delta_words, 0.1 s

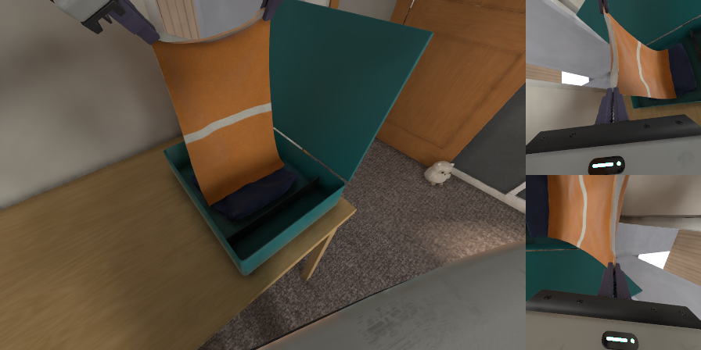R 10 118 597, -31 80 52, -49 -60 63, 3. L -201 115 435, 11 68 73, 50 60 -63, 4. Base. Head -20 49. Camera 1335, 0 75 66, 100 0 0

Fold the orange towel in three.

R left 1 up 10 away 2 tipaway 1 tipleft 1 open 1 L left 2 up 9 away 2 tipaway 1 tipleft 1 open 1 B500500500
